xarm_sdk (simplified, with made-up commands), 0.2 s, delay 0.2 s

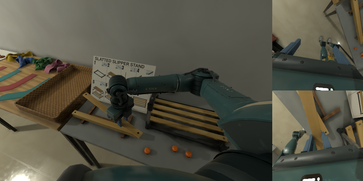R 399 -108 947, 0 0 -100, 44 -90 0, 27. L 400 318 1144, 0 0 -100, 0 -100 0, 110. Base. Camera 105 -36 1407, 67 -32 -67, -43 -90 0
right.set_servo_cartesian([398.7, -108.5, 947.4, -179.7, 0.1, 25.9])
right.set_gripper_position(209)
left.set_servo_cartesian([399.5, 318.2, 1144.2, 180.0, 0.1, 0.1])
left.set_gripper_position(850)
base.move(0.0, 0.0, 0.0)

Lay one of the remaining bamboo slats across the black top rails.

right.set_servo_cartesian([372.0, -121.3, 995.2, -179.7, 0.0, 8.9])
right.set_gripper_position(123)
left.set_servo_cartesian([399.4, 318.3, 1144.2, 180.0, 0.0, 0.1])
base.move(0.1, 0.1, 0.0)
